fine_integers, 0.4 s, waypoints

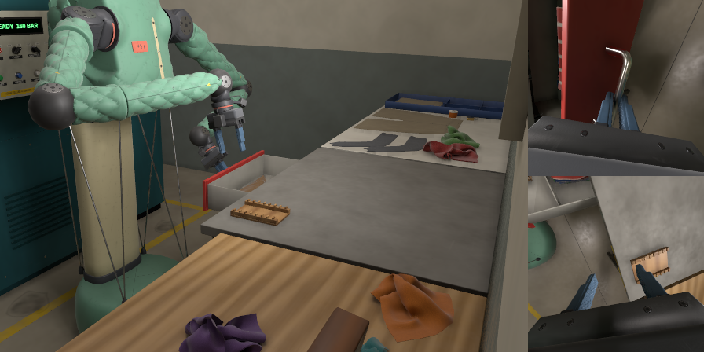R 642 -165 961, 25 -1 -97, 97 0 25, 68. L 357 222 704, 66 3 -75, -75 -6 -66, 12. Base. Camera 1506 -1450 1393, -48 82 -32, 86 51 2
64152,-16522,96055,20814,20867,2593,6803,35684,22152,70436,-18573,17349,-6686,1174,0,0,0

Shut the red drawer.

64143,-16563,96060,20817,20869,2599,6803,52049,23246,70403,-18511,17278,-6760,0,1,-1,2
